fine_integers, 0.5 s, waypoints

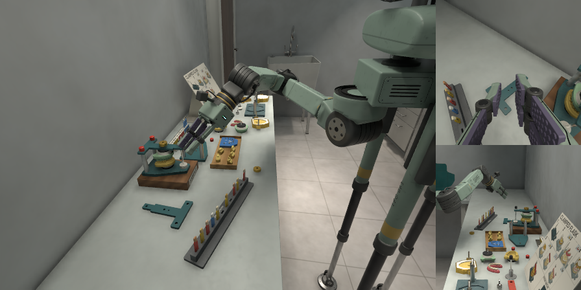R 671 186 201, 53 57 -63, 74 -67 1, 20. Base. Camera 427 691 503, 26 -84 -48, -96 -27 -5
67096,18611,20147,-23441,-10393,-11257,2009,0,0,0

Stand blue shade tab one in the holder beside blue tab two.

57886,28997,10565,-18889,-15096,-9203,2009,4,-8,-1
